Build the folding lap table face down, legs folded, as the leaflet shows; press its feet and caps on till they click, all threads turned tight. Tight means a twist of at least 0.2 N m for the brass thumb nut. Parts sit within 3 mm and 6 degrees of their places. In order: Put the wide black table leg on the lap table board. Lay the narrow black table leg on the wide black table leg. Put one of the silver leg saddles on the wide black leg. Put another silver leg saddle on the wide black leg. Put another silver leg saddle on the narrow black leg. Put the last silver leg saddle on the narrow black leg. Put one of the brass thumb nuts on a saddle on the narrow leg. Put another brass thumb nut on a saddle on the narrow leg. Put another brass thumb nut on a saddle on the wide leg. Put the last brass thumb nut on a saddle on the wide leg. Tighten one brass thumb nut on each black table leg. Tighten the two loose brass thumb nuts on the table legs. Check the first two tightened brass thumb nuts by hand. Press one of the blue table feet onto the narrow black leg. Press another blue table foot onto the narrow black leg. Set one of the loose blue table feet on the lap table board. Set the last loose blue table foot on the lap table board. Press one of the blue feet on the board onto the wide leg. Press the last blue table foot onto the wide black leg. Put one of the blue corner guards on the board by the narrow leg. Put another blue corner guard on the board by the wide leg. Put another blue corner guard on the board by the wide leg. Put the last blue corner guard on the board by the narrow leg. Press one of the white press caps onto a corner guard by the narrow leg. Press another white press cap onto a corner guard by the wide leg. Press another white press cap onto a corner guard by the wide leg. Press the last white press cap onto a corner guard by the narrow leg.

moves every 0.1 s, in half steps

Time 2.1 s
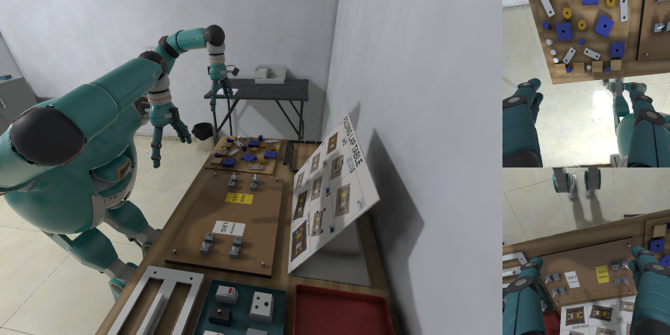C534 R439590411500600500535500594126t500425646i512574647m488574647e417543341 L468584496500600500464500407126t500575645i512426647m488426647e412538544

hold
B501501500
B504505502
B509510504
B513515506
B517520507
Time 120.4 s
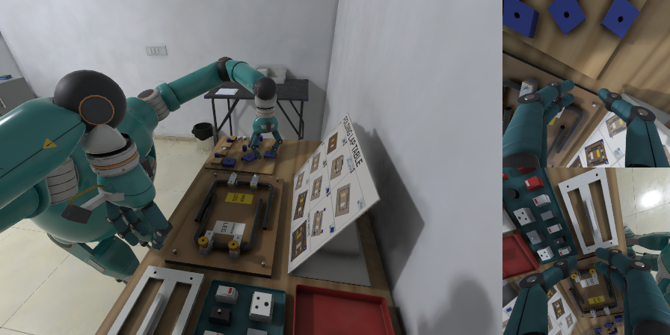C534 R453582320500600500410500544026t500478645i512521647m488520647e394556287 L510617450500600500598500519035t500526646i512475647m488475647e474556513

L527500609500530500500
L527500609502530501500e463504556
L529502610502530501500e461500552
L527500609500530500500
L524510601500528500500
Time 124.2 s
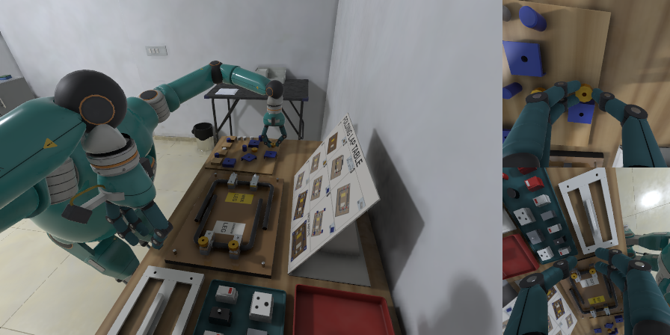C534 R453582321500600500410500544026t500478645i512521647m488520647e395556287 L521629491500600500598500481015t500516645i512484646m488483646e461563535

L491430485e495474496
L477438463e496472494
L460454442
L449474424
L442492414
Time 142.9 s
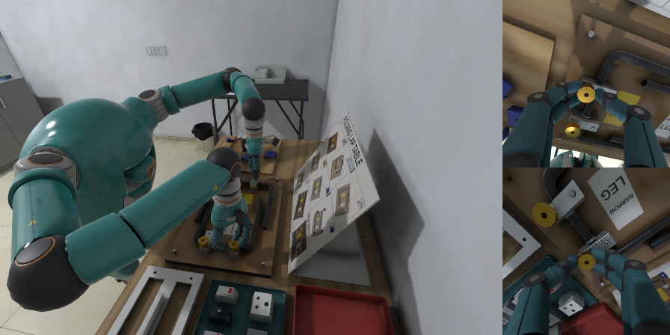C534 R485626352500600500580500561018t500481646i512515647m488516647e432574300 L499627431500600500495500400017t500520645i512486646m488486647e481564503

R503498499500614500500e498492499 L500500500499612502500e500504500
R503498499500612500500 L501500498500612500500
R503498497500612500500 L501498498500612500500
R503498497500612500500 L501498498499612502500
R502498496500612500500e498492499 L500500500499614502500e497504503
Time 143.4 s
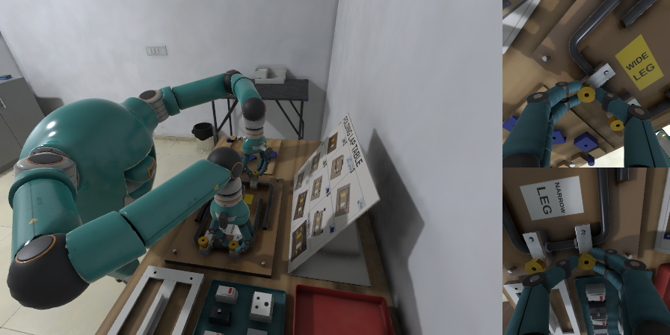C534 R485626352499600500593501462018t500481646i512515646m488516646e432573300 L499627431500600501411500454017t500520645i512486646m488486646e481566503

R502500496500612500500 L500500500499612502500
R502498496498614499500 L498498499499612502500
R500498496498614499500 L498498499499612502500
R499498497500612500500e496490498 L498500499500614500500
R499498497500612500500 L498500499500612500500
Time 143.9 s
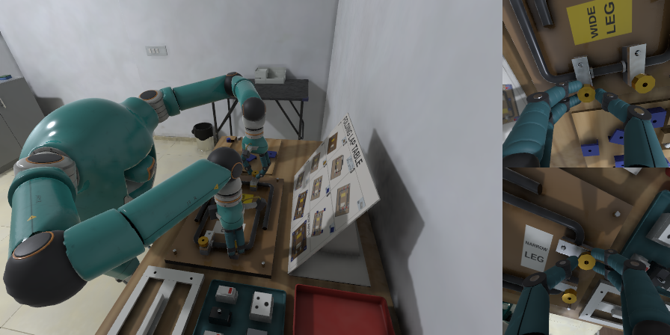C534 R485626352500600500514500401018t500481646i512515646m488516646e432572300 L499627430500600500416500554017t500520645i512486646m488486646e481568503

R499498497500612500500 L498498499499612502500e501502498
R499498497500604500500 L500498500499604502500
R499498497500568500500 L499498502500566500500
L497498501500524500500
R498498499
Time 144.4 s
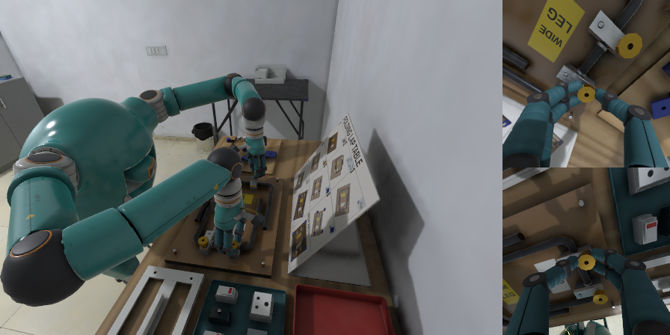C534 R486626352500600500455500411018t500481646i512515646m488516646e432571300 L499627430500600500461500592017t500520645i512486646m488486646e482569503

hold
Rt500508497i500496498m500494498 Lt500494498i500505498m500506498
Rt500503499i500499499m500498499 Lt500498499i500502499m500502499
Rt500499500i500501500m500501500 Lt500501500i500499500m500499500
Rt500498500i500502500m500502500 L499498502500500500500t500502500i500498500m500498500
Rt500497500i500503500m500504500 L500500500t500503500i500497500m500497500
Rt500496500i500505500m500505500 Lt500505500i500496500m500496500
Rt500496499i500506500m500505500 Lt500502500
Rt500499499i500505500 Lt500499500
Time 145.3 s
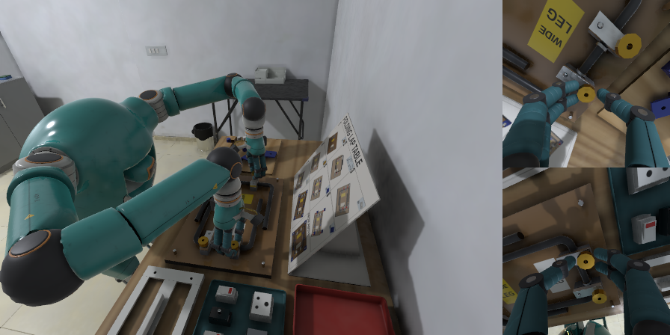C534 R485626352500600500455500411029t500475646i512520646m488521647e432571300 L499627430500600500461500592027t500525645i512481646m488481647e482570503

Lt500499500i500496500m500495500
Rt500501500
R500500500500492500500 L500500500500492500500t500501500
R500500500500452500500 L500500500500450500500
R500502500500406500500e500498500 L500498500500406500500
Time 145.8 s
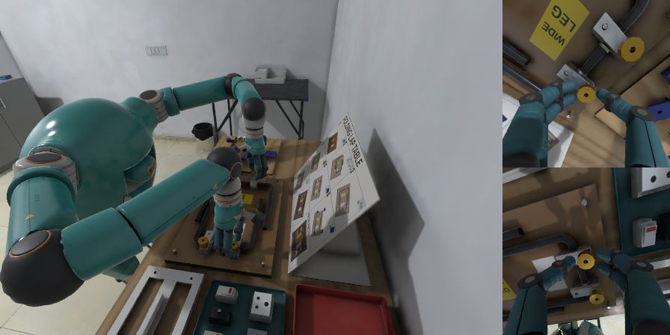C534 R485626352500600500469500405031t500475645i512523646m488523647e432571300 L499627430500600500448500585030t500524645i512477646m488477647e482570503

R500502500500384500500 L500498500501384498500e499486497
R500500500500380500500 L500500500501380498500
R500498500500380500500 L500500500500380500500
R500500500500380500500 L500500500500380500500t500500501
R500500500500380500500 L500498500501380498500e500488500
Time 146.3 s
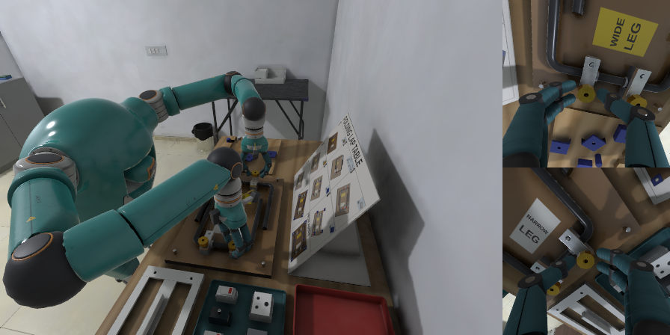C534 R485626352500600500570500429031t500475645i512523646m488523647e432572300 L499627430500600500400500493031t500524645i512477646m488476647e481568503

R500500500501378498500 L500498500501380498500
R500500500501378498500e500502500 L500500500500380500500
R500502500498380499500 L500502500500380500500
R500500500498380499500 L500500500501380498500e497488501
R500500500500378500500 L500498500501380498500
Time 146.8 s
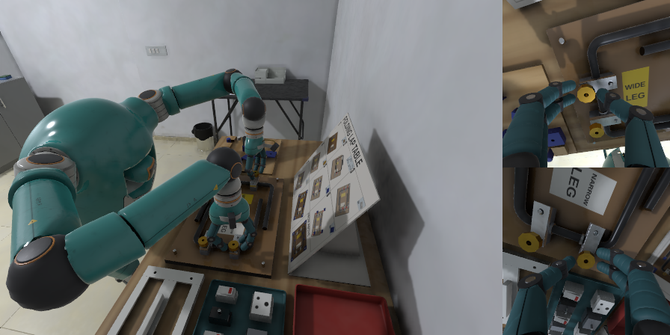C534 R485626352500600500595500532031t500475645i512523646m488523647e432574300 L499627430500600500463500407031t500524646i512477646m488476647e481565503

R500500500500380500500e500500500 L500498500500380500500
R500500500500380500500 L500500500500380500500
R500500500500380500500 L500500500501380498500e498484495
R500502500500378500500 L500500500501380498500
R500500500500380500500e502504501 L500498500500380500500
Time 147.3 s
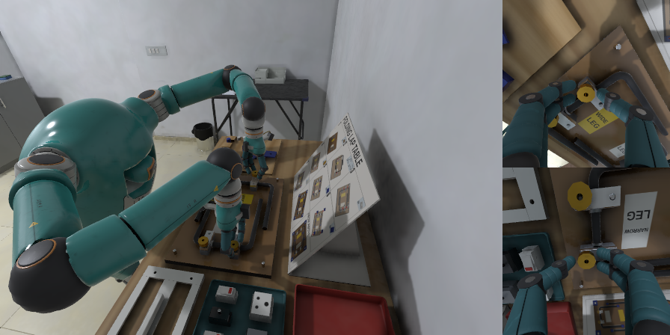C534 R485626352500600500512500599031t500475645i512523646m488523647e432575300 L499627430500600500567500425031t500524646i512477646m488476647e480562502

R500500500500380500500 L500500500500380500500
R500500500500378500500 L500500500500380500500
R500500500500378500500e500500500 L500500500500380500500
R502500501501380498500 L500498500501380498500
R500500500499380497500 L500500500501380498500e496484498
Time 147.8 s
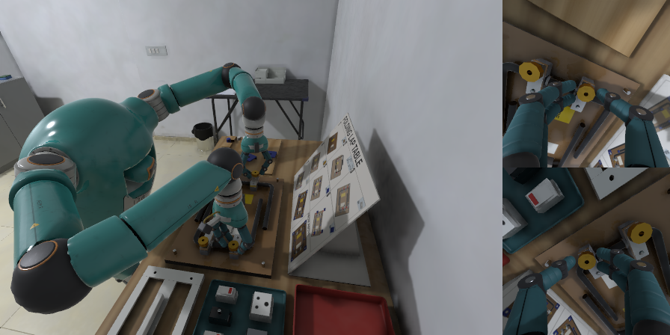C534 R485626352500600500416499555031t500475645i512523646m488523647e432576300 L499626430500600500596500527031t500524646i512477646m488476647e480559502

R500502500498380499500 L500500500500380500500
R500500500500378500500 L500500500500380500500
R500500500500380500500e500498500 L500500500500380500500e497486497
R500500500500388500500 L500500500500388500500
R500498500500430500500 L501498498500430500500
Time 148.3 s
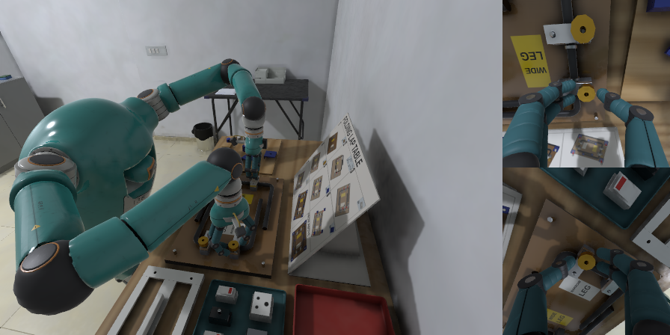C534 R485626352500600500413500451031t500475645i512523646m488523647e433576300 L499626430500600500521500598031t500524646i512477646m488476647e479556501

R500500500500474500500 L500500500500474500500
L500500500
hold
Rt500504500i500496500m500496500 Lt500495500i500504500m500505500
Rm500495500 Lt500494500m500506500
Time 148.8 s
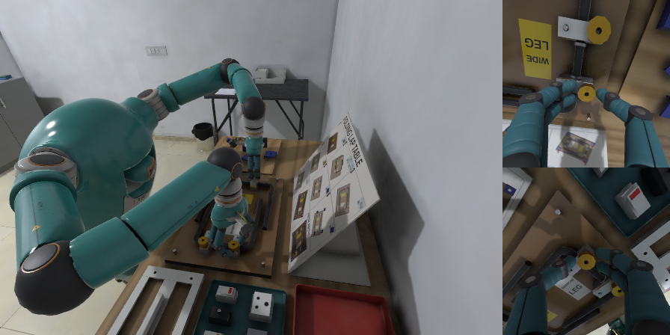C534 R485626352500600500419500441028t500477645i512522646m488522647e433577300 L499626430500600500509500600027t500522646i512478646m488478647e479556501

Rt500505500i500496500m500495500 Lt500494500i500504501
Rt500505500i500496500m500495500 Lt500499499i500505500m500506499
Rt500505500i500496500m500495500 Lt500500499i500505500m500506500
Rt500499500i500496500m500495500 Li500506500
Ri500495500m500499500 Li500501500m500505500
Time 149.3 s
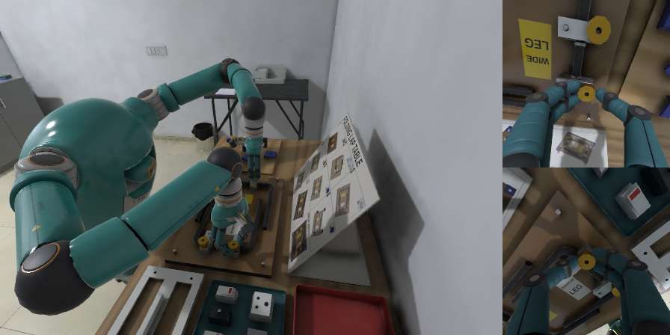C534 R485626352500600500419500441020t500480646i512517647m488516647e433577300 L499626430500600500510500600020t500522646i512484647m488485647e479556501

Rt500503499i500499500m500498499 Lt500495499i500502499m500501499
Rt500508498i500498499m500496498 Lt500491497i500504498m500503498
Rt500512496i500496498m500494497 Lt500488496i500507497m500506497
R500502500500506500500t500509497i500496498m500495498 L500500500500508500500
R498500499500546500500m500494498 L500500500500546500500
R498500499500588500500 L500500500500586500500m500507498
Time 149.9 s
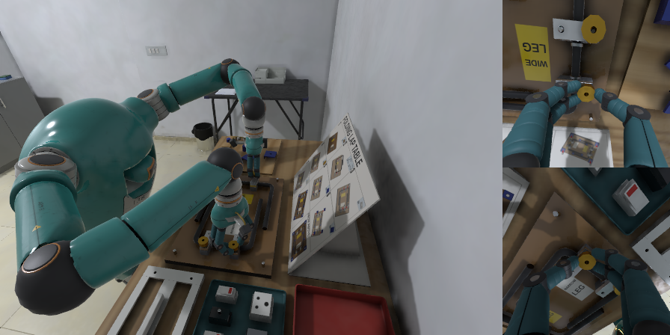C534 R485626352500600500412500453018t500481645i512516646m488516646e433577300 L499627430500600500524500597017t500519645i512484646m488486646e479556502

R500500500500608500500e498494499 L500498500500606500500i500507498e502508501
R500500500500610500500t500509497 L500498500500610500500
R500500500500612500500i500495498m500493498 L500500500500612500500
R500500500500614500500t500510497i500494498m500492498 L500500500500612500500
R500500500500612500500e500492500 L500500500500612500500e502506501
